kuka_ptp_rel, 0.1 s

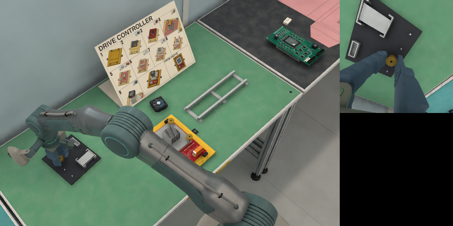R joints -23 58 64 3 57 -4, 680 281 41, -1 4 -100, -42 91 4, 24. Torso joints 175. Base. Camera -120 407 1273, 46 -38 -80, -63 -78 1

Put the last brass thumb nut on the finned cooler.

PTP_REL {A1 0.88, A2 -1.98, A3 2.67, A4 -0.06, A5 -0.48, A6 -6.21}
GRIP(18.2)
